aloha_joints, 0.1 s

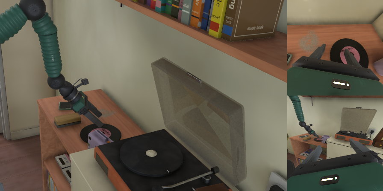R joints 81 43 8 135 58 82 -15, 323 -281 1019, 69 72 -7, 70 -64 33, 110. L joints 25 47 0 125 162 37 3, 537 367 837, 68 12 -72, 17 -99 0, 75. Torso joints 643. Base. Camera 657 -939 1626, 5 89 -45, 100 -1 9
[0.445, 0.822, 0.005, 2.185, 2.825, 0.638, 0.054, 0.68, 1.418, 0.752, 0.143, 2.360, 1.012, 1.436, -0.260, 1.00, 0.643, 0.000, 0.000, 0.000]

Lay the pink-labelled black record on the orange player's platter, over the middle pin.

[0.383, 0.841, -0.031, 2.181, 2.843, 0.658, 0.081, 0.68, 1.418, 0.751, 0.143, 2.360, 1.012, 1.436, -0.259, 1.00, 0.643, 0.000, 0.000, 0.000]
